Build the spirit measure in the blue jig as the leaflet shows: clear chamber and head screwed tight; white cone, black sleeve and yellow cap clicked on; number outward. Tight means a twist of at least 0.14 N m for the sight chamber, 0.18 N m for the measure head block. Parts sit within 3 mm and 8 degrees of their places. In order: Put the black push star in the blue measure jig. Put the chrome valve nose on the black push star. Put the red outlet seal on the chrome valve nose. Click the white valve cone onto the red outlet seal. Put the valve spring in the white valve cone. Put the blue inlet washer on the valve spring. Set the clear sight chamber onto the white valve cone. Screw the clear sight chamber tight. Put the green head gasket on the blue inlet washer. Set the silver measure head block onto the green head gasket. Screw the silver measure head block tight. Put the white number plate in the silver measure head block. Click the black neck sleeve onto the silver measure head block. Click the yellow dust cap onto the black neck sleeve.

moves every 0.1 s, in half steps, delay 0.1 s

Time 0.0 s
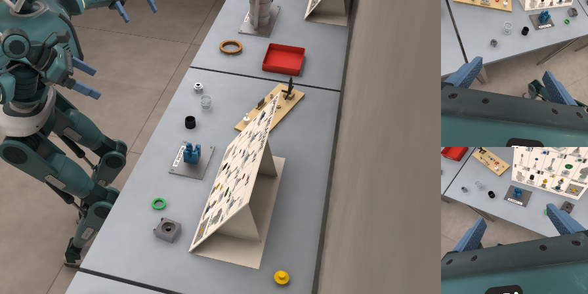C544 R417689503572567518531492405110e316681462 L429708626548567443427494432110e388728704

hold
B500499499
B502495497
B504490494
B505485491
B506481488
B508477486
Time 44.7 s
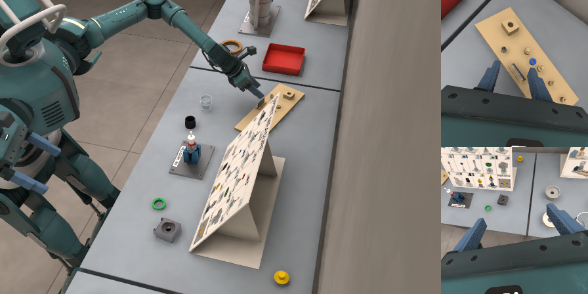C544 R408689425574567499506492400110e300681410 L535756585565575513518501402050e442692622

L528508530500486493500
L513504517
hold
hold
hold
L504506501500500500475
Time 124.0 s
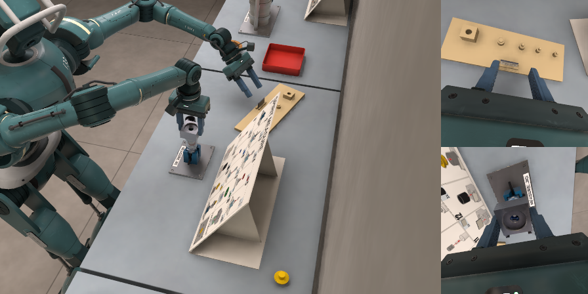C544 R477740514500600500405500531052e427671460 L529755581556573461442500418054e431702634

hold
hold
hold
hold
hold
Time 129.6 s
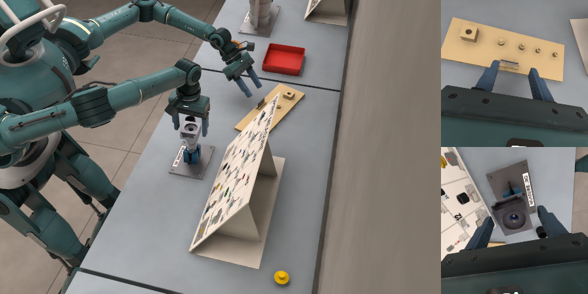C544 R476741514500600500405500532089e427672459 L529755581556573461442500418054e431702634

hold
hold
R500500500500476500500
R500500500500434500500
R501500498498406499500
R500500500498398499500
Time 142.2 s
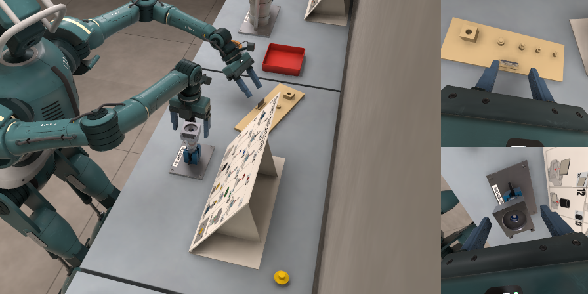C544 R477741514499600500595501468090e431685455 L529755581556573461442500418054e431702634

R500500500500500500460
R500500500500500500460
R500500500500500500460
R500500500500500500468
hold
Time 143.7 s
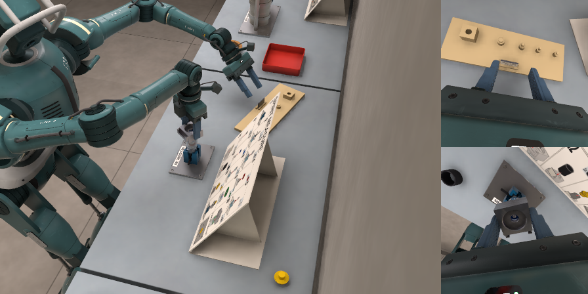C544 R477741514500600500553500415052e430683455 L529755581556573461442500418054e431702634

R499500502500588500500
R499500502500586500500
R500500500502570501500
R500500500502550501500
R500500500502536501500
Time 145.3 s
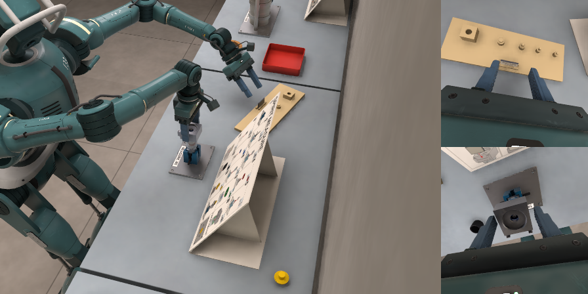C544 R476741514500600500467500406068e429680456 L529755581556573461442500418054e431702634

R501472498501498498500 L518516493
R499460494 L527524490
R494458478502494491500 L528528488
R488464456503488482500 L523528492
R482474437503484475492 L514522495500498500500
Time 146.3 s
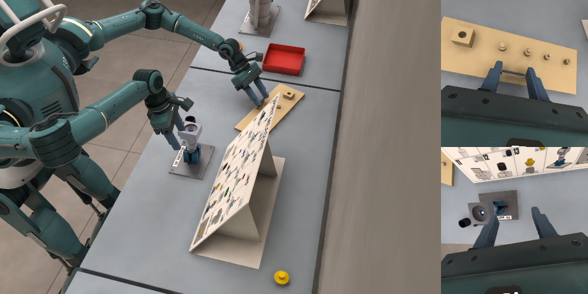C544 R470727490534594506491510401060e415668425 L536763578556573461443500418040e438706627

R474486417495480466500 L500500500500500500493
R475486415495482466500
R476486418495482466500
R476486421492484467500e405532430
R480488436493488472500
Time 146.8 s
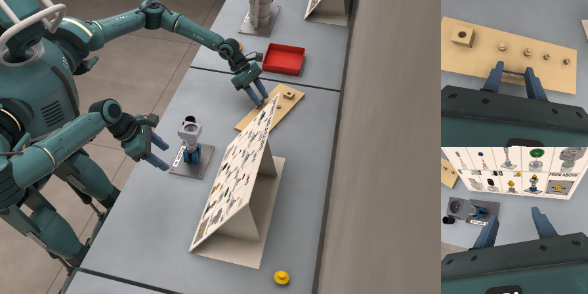C544 R463723467561579511512505401060e392672400 L536763578556573461443500418039e438706627

R485492457494492481500
R492496474495496489500
hold
hold
hold
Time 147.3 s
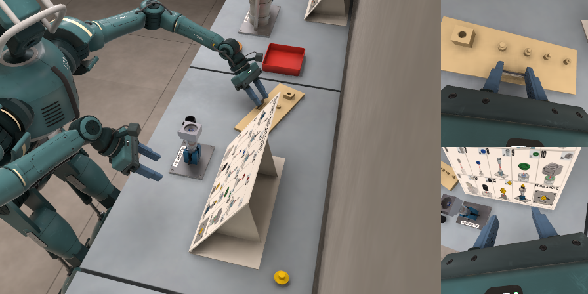C544 R460722459570570512517500402060e378678391 L536763578556573461443500418039e438706627

L500490500
L498478499
L492460494
L482448484500498500500
Re502500501 L466440468500494500500e485466514
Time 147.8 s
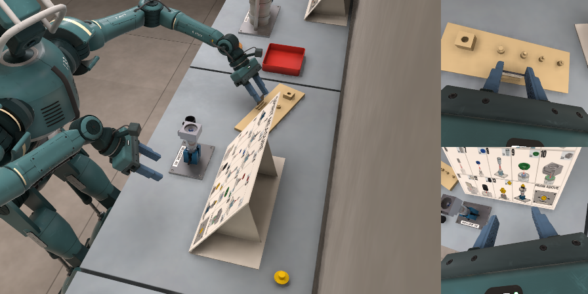C544 R460722459570571512517500401060e378677391 L535757577556573461443500418039e437704628

L454440454502494501500
L446440445502494501500
L441442442499492502500
L439442441499490502500
L439440441499492502500
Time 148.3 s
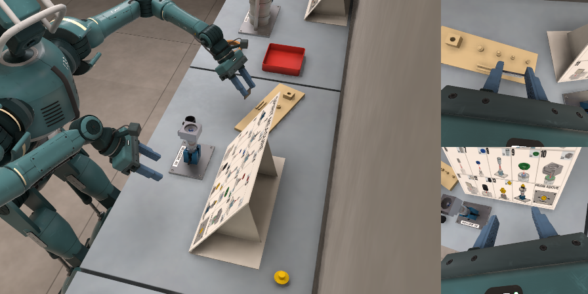C544 R460722459570571512517500401060e378677391 L520739562559573466450500414039e432696632

L439440441499492502500
L438444439500492500500
L437452437500492500500
L434462434499492502500e521470475
L432476433499490502500
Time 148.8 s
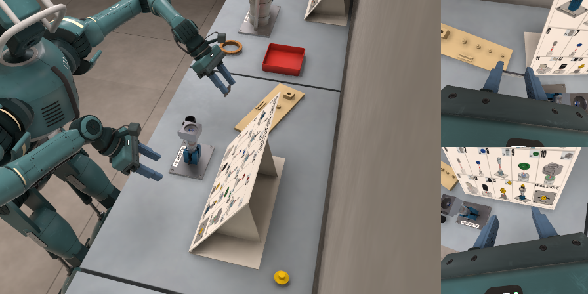C544 R460722459570571512517500401060e378677391 L504726547561573470456500410039e434691630

L429492431500490500500
L427500427500490500500
L427500427500490500500
L426500428500490500500e542464429
L428500430500492500500
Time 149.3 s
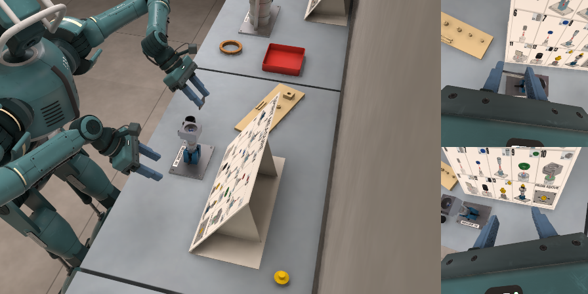C544 R460722459570571512517500401060e378677391 L484724528564573476465500406039e443685618

L438506439499492502500
L453512453499494502500
L473516473
L488514489
L497508498
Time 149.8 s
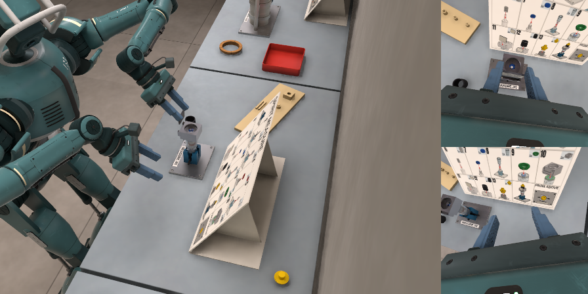C544 R460722459570571512517500401060e378678391 L471726516565573479470500405039e452679601

hold
L500500500500498500500
hold
hold
L500502500
L500504500
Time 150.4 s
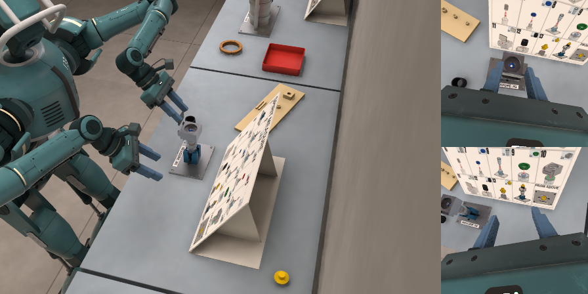C544 R460722459570571512517500401060e378678391 L471727516565573480470500404039e452679600

L502510501
L502514501
L499520502
L500524500
L500526500
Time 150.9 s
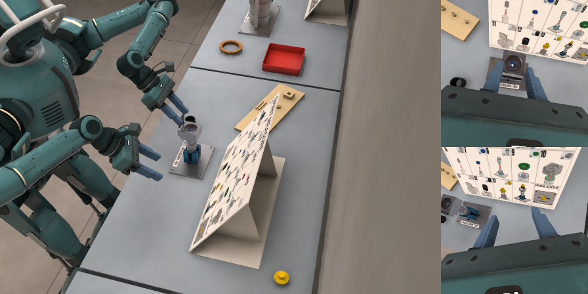C544 R460722459570571512517500401060e378678391 L471730516565573480470500404039e453681600

L500524500
L500518500e501500498
L500512500e501500498
L500506500e501504498
Le500502500
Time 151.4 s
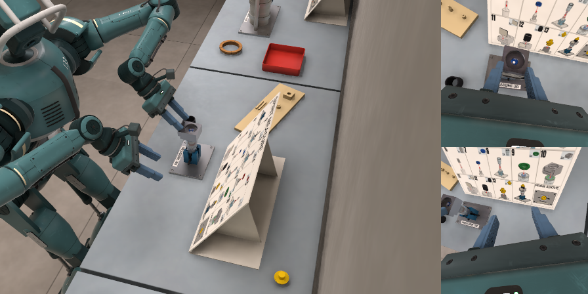C544 R460722459570571512517500401060e378677391 L471735516565573480470500405039e454683599

hold
hold
L500500500500500500515
hold
hold
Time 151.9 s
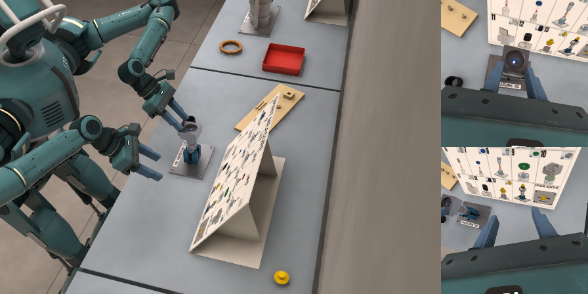C544 R460722459570571512517500401060e378678391 L471735516565573480470500405040e454683599

hold
R500500503500498500492
R501500516500496500500 L499492502
R504500535500494503500 L496480505
R507500565500488503500e549474528 L497468518500498500500
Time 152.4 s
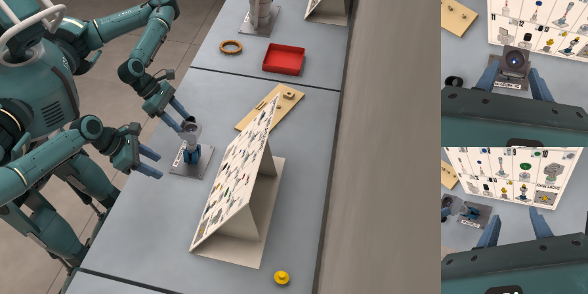C544 R460722460570571513519500402052e379677391 L471735516565573480470500405054e453683599

R508500590500482503500e564468542 L504462532499498502500
R509500603499480502500e572472550 L515466558500498503500
R510500609499480502500e576478558 L524474579501496506506
R511500610500478500500e571480562 L528478590502494507500
R510500609502478501500e565484563 L529478593502494507500
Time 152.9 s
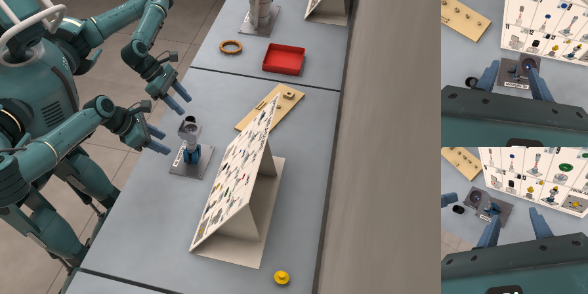C544 R462722484565572523533500406052e396670403 L474726528564575481473499404054e446681613

R508498608503478500500e562490565 L530480594502496507500
R508498608501478498500e558494570 L531480597502494507500
R510500609501478498500e554498572 L531480597502494507500
R510504604501480498500e548502573 L530480594501494506500
R509516596504482498500e545512568 L530480591501494506500
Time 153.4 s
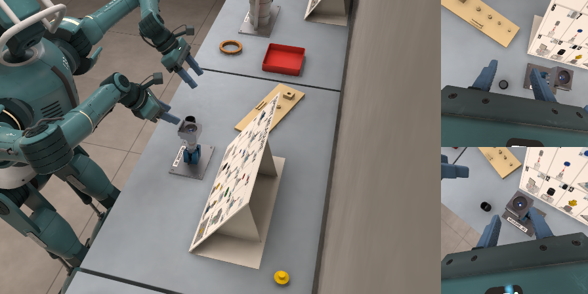C544 R465722513559572536552500415052e413667422 L482721554559579486477500403060e429687634

R508534588504482498500e542524561 L526482583504496505500
R507558572502484497500 L519486561502496504500
R505578561502488497500 L513492539
R506586556502490497500 L509496519502498501500
R506588556502490497500e532564548 L502500507
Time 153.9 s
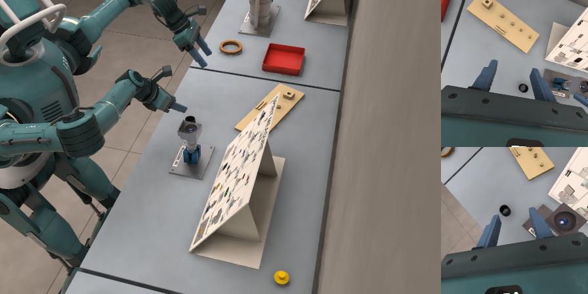C544 R467736538554570547565501424052e427679442 L488716574557582488481499402060e418692641

R505586554502490497500e526564546
R505580548501490498500e520560544
R503562537501492498500e513548537
R501540523
R501520508501498498500
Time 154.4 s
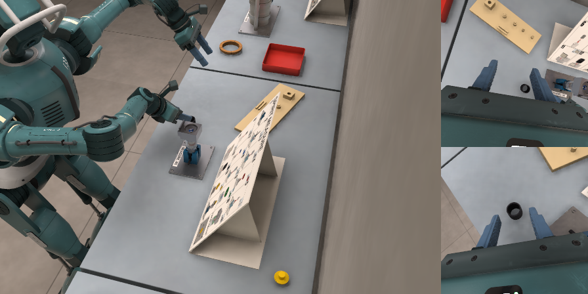C544 R468755550551569552571500430052e431692452 L488716574556582489481500402060e418692641

hold
R501500498
hold
hold
R505504504
R511510508
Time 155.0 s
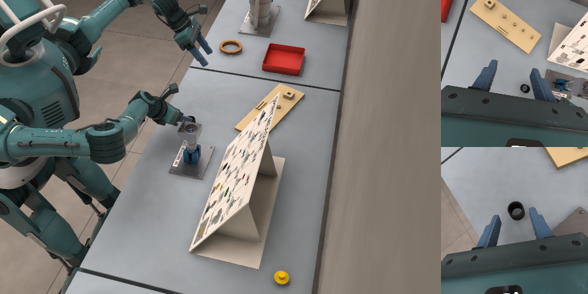C544 R469758552551568553572500430052e432694453 L488716574556582489481500402060e418692641

R517520515
R520528520
R519530519
R513526512
R506518505
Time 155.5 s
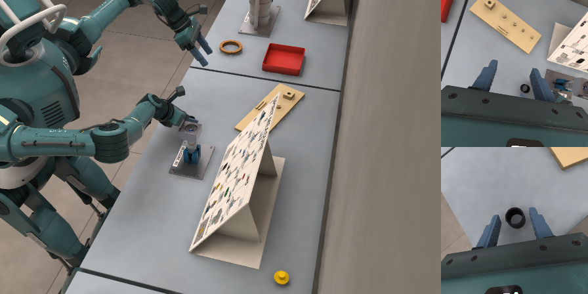C544 R473765556551568553572500430052e433700458 L488716574556582489481500402060e419692641

R502512501
hold
hold
hold
R501500498498500499474
hold
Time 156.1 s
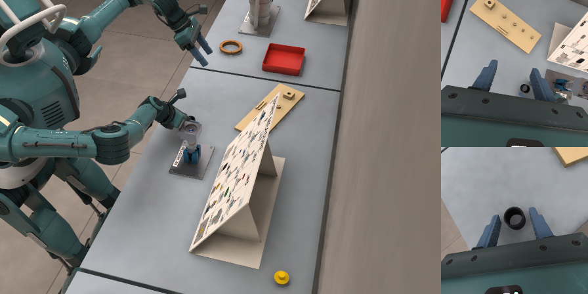C544 R474766556551568553572500430052e433701458 L488716574556582489481500402060e419692641

hold
hold
hold
R500500500
R500500500500500500496
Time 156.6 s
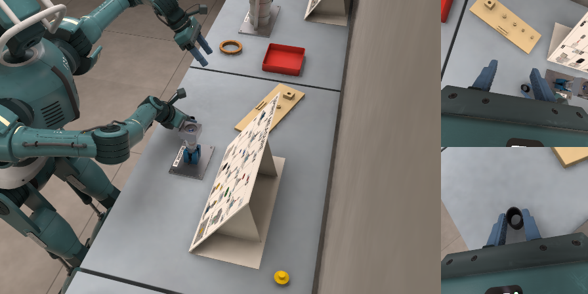C544 R474766556551568552572499430028e433701459 L488716574556582489481500402060e418692641

hold
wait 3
R500490500
R500476500e500476500
R501452496502502501500e498454496
R500432490e495444486
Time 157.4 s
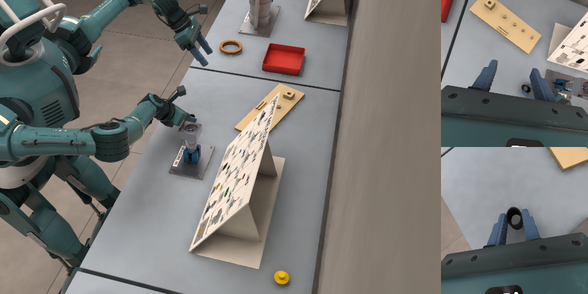C544 R474762556551568552572500430027e433699458 L488716574557582489481500402060e418692641

R500414483499502502500
R504402478499504502500
R502400477500504500500
R502400477500504500500e481436476
R503402475500506500500e477434478
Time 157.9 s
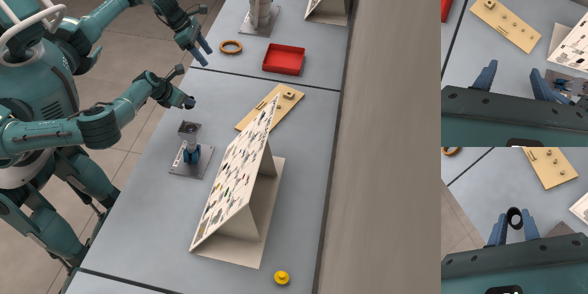C544 R474738550552569551569500428027e430682453 L488716574556582489481500402060e418692641

R504408468500506500500 L500500500
R504428451500508500500
R507452433499512502500
R509480417499516502500
R509502407500518500500e474494434
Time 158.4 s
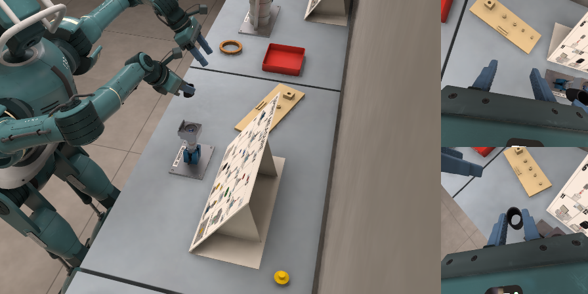C544 R475718537556569545563500422027e423669443 L488716574556582489481500402060e418692641

R507522409500516500500e476502438
R508534419500514500500e480512446
R505534442500512500500
R503524465500508500500
R502512484
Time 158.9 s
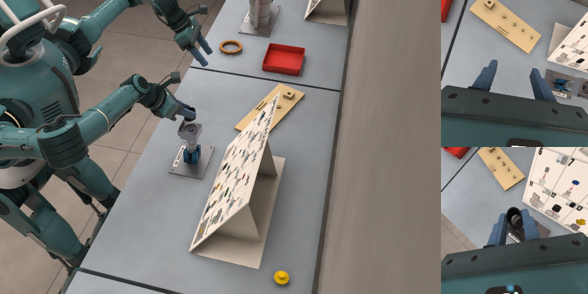C544 R477725516562569538552500414027e418670427 L488716574556582489481500402060e419692641

hold
hold
hold
R500500500
R500502497
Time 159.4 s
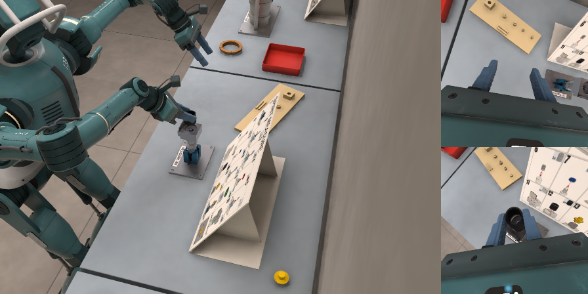C544 R477726515562569537551500414031e417671426 L488716574556582489481500402060e419692641

R501508496
R501514498
R501518498
R500522500
R500524500
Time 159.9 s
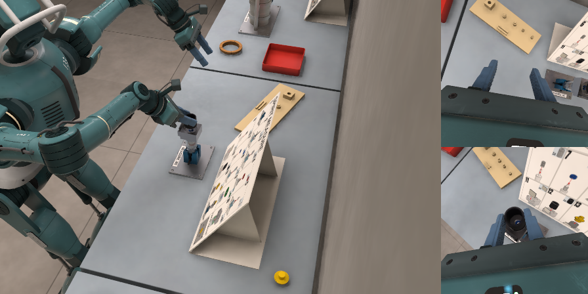C544 R477729514562569537551500414034e418673425 L488716574556582489481500402060e419692641

R500524500
R500518500
R500510500
hold
R500504500500500500500
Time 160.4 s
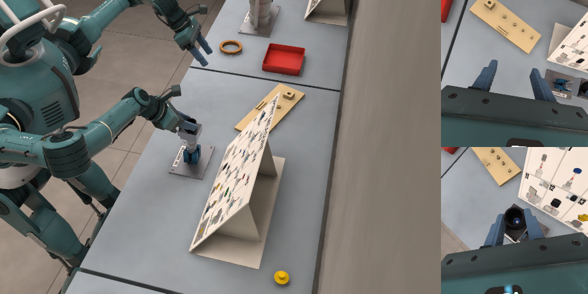C544 R477733514563568537551500414035e419676425 L488716574557582489481500402060e419692641

hold
hold
R500512500e502498504
R500518500
R498526499
R498530499
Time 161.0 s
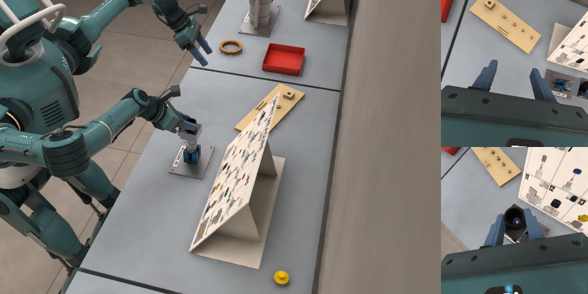C544 R477733515564567538551500414035e419676425 L488716574557582489481500402060e419692641

R498532499
R498528499
R500520500
R500510500
R498502499
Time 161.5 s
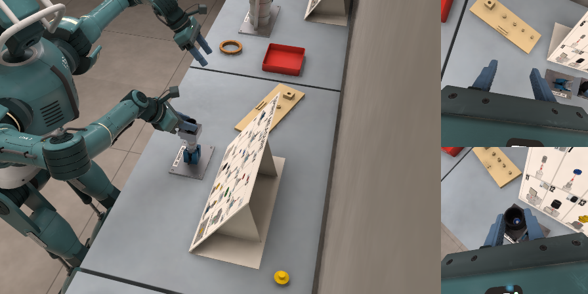C544 R477733515564566538552500414035e419677425 L488716574557582489481500402060e418692641

R500496500
R500490500
R500486500
hold
hold
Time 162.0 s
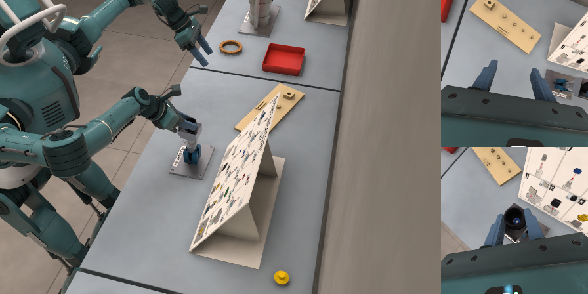C544 R477732515562569537551500414035e419675425 L488716574556582489481500402060e419692641

hold
R500502500
R500506500
R498508499
R500508500500500500517
R500506500
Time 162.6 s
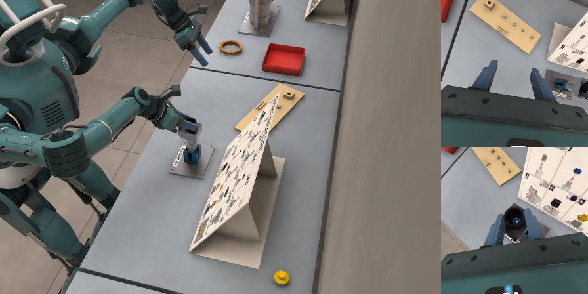C544 R477733515563568538551500414035e419676425 L488716574556582489481500402060e419692641

hold
hold
hold
hold
R498498499
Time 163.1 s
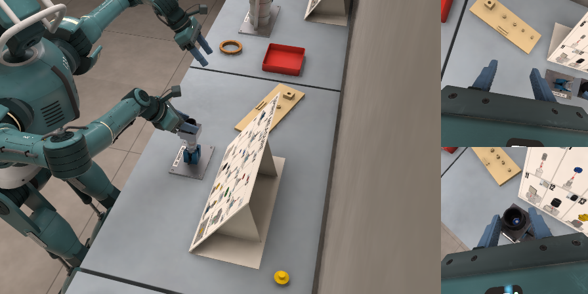C544 R477734514563568537551500414052e419677425 L488716574556582489481500402060e419692641

R498490499
R497478498e492480501
R495462494e485470497
R492448487e478468486
R488448466501500498500e466474468
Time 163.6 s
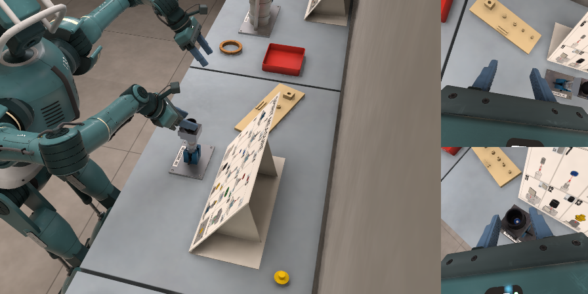C544 R477729514563568537551500414052e417673425 L488716574556582489481500402060e419692641

R486456445
R484466424502500497500
R483472408501500496500
R485478402501500496500e424508427
R489480403e424512434
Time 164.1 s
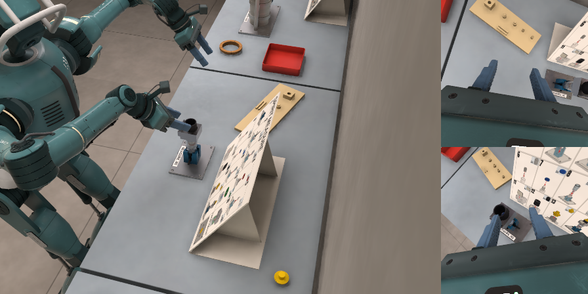C544 R472717494565566538551500414052e400670406 L488716574556582489481500402060e418692641

R504484404502500497500e431522442
R517492403502500497500
R528498401502502497500
R534500403501502496500
R537500403501500496500
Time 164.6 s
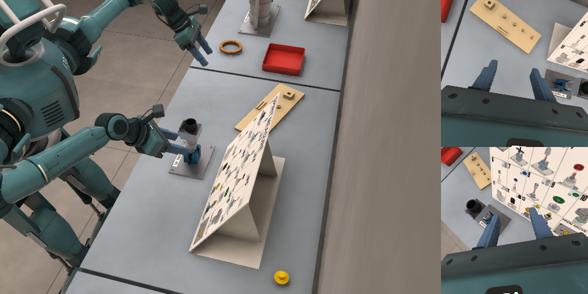C544 R474714471567563540551500414052e386677394 L488716574556582489481500402060e418692641

R537498403501500496500
R535500402501500496500
R535502402502500497500
R540504405504500495500
R543508410e504518498
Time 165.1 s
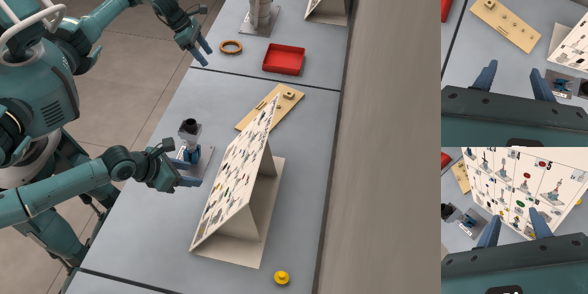C544 R485714442569559542551501414052e379687389 L488716574556582489481500402060e418692641

R548514414501502496500
R555518419
R559522419500500497500
R559522419500500497500
R557524423501500496500
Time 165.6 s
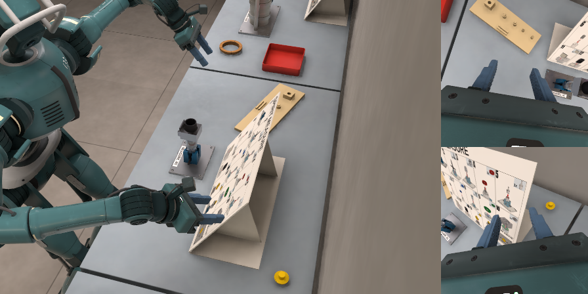C544 R498718421571557542551500414052e385692390 L488716574556582489481500402060e418692641

R554522430
R539516447501502498500
R525510466
R513504482
hold
